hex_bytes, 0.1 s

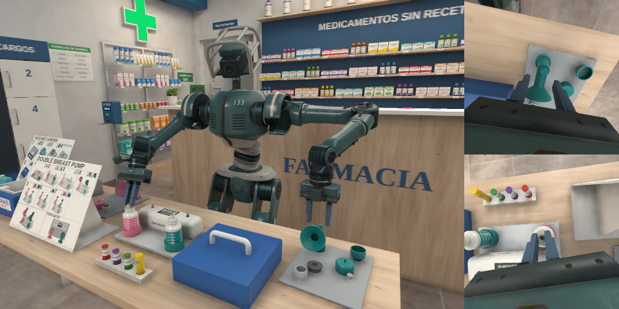R -371 383 924, -16 89 -42, -93 0 37, 14. L 261 406 804, 0 100 -1, 84 0 -54, 46. Base. Camera 522, 0 23 97, 100 2 0

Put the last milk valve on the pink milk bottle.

7F98068028007F57FFBFF800800800800800800960800800800
